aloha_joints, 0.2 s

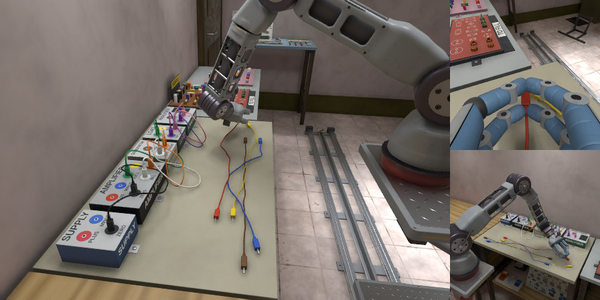R joints 21 59 97 -77 64 -116, 708 -411 62, -31 -82 -48, -93 36 -1, 0, tips 18 -3 146, 18 7 146, -18 9 147, -18 -7 146. Torso joints 467. Base. Camera 659 655 514, 9 -86 -49, -99 -11 2
[0.369, 1.027, 1.698, -1.351, 1.112, -2.029, 0.00, 0.018, -0.003, 0.146, 0.018, 0.007, 0.146, -0.018, 0.009, 0.147, -0.018, -0.007, 0.146, 0.467, 0.000, 0.000, 0.000]

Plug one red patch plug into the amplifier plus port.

[0.318, 0.937, 1.737, -1.234, 1.090, -2.067, 0.00, 0.018, 0.015, 0.136, 0.018, -0.019, 0.131, -0.018, -0.020, 0.130, -0.018, 0.020, 0.130, 0.467, 0.000, 0.000, 0.000]
